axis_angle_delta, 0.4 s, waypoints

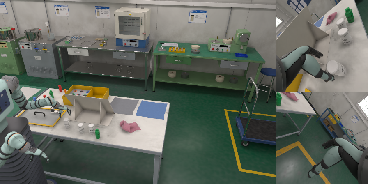R 408 -270 235, 0 0 -100, 100 0 0, 81, tips 13 -10 103, 18 89 104, 3 90 105. L 349 327 128, 0 0 -100, -85 -53 0, 69, tips 13 2 104, 17 -79 107, 4 -81 105. Base. Camera 1021 -1142 1232, -2 86 -50, 100 3 1

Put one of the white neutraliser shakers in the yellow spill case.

right position: 0.0 0.0 0.0
left position: 0.0 -0.1 -1.3; gripper: 6.6; thumb: 0.0 -0.3 0.0; index: 0.1 -0.2 -0.2; middle: 0.0 0.3 0.0
